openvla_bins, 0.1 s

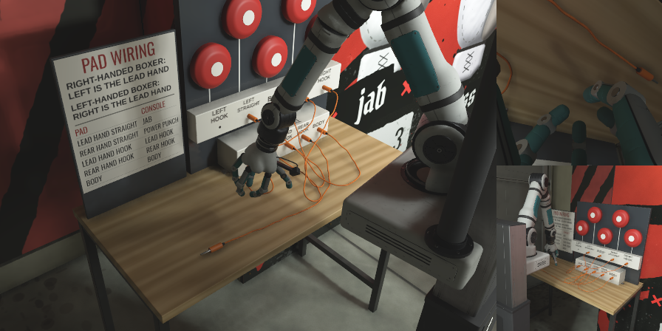R 3 62 1366, -29 75 59, -93 -6 -37, 104, tips 0 -119 127, 20 -6 146, 18 25 147, -18 25 147, -19 -6 146. Base. Camera 942, 1 -83 -56

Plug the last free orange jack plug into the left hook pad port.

116 145 115 127 118 121 168 128 128 128 128 128 128 128 128 128 128 128 128 128 128 128 128 128 128
